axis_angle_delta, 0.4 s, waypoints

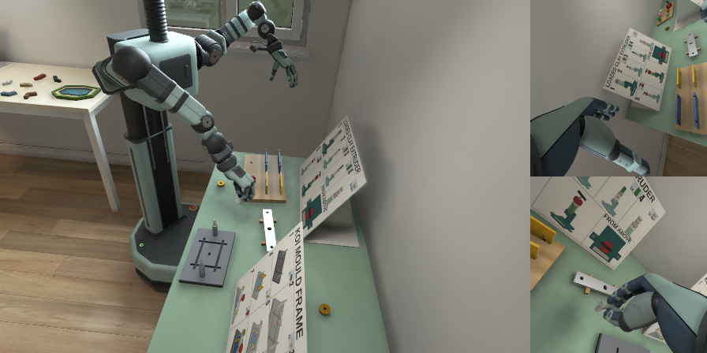R 574 -153 120, 0 0 -100, 98 18 1, 9, tips 13 27 104, 20 45 105, 5 50 105, -9 35 51. L 401 299 330, 0 0 -100, -100 0 0, 81, tips 13 10 103, 18 -89 104, 3 -89 105, -11 -90 102. Base. Camera 1057 -772 792, -44 67 -60, 81 58 6

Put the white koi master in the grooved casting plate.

right position: 1.0 -14.9 -2.6; rotation: 0.02 -0.11 0.99 7.2; gripper: 0.0; thumb: 0.0 0.2 0.0; index: 0.0 -0.1 0.0; middle: 0.0 -0.2 0.0; ring: 0.0 0.0 0.0
left position: 0.0 -0.2 0.1; rotation: 0.86 -0.51 -0.01 0.1
base: 0.0 0.0 0.0
